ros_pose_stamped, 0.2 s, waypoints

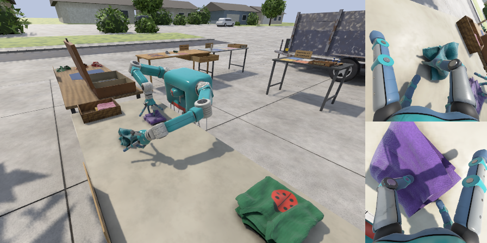R 387 29 29, 0 17 -99, -2 -99 -17, 67, tips 0 -40 123, 96 0 109, 0 40 123, -96 0 108. L 652 355 62, 41 -72 -56, 28 -48 83, 40, tips 0 27 124, 92 0 112, 0 -26 123, -90 0 114. Base. Camera 892 1174 640, -50 -72 -49, -82 58 -1
right_pose: {position: {x: 0.3872, y: 0.0285, z: 0.0285}, orientation: {x: -0.997, y: 0.008, z: -0.001, w: 0.083}}
right_gripper: {position: 0.0673}
right_thumb: {thumb_x: 0.0000, thumb_y: -0.0404, thumb_z: 0.1229}
right_index: {index_x: 0.0962, index_y: 0.0000, index_z: 0.1086}
right_middle: {middle_x: 0.0000, middle_y: 0.0403, middle_z: 0.1232}
right_ring: {ring_x: -0.0963, ring_y: 0.0000, ring_z: 0.1084}
left_pose: {position: {x: 0.6519, y: 0.3547, z: 0.0617}, orientation: {x: 0.852, y: 0.230, z: 0.119, w: 0.455}}
left_gripper: {position: 0.0397}
left_thumb: {thumb_x: 0.0000, thumb_y: 0.0268, thumb_z: 0.1236}
left_index: {index_x: 0.0920, index_y: 0.0000, index_z: 0.1122}
left_middle: {middle_x: 0.0000, middle_y: -0.0263, middle_z: 0.1232}
left_ring: {ring_x: -0.0900, ring_y: 0.0000, ring_z: 0.1138}
base: {forward: 0.0000, left: 0.0000, turn_left: 0.000}

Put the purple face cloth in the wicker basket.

right_pose: {position: {x: 0.3870, y: 0.0294, z: 0.0241}, orientation: {x: -0.997, y: 0.008, z: -0.001, w: 0.079}}
right_gripper: {position: 0.0679}
right_thumb: {thumb_x: 0.0000, thumb_y: -0.0407, thumb_z: 0.1229}
right_index: {index_x: 0.0954, index_y: 0.0000, index_z: 0.1090}
right_middle: {middle_x: 0.0000, middle_y: 0.0406, middle_z: 0.1232}
right_ring: {ring_x: -0.0967, ring_y: 0.0000, ring_z: 0.1080}
left_pose: {position: {x: 0.6518, y: 0.3545, z: 0.0618}, orientation: {x: 0.852, y: 0.229, z: 0.119, w: 0.455}}
left_gripper: {position: 0.0398}
left_thumb: {thumb_x: 0.0000, thumb_y: 0.0269, thumb_z: 0.1236}
left_index: {index_x: 0.0959, index_y: 0.0000, index_z: 0.1083}
left_middle: {middle_x: 0.0000, middle_y: -0.0264, middle_z: 0.1231}
left_ring: {ring_x: -0.0943, ring_y: 0.0000, ring_z: 0.1099}
base: {forward: -0.0002, left: 0.0000, turn_left: 0.000}
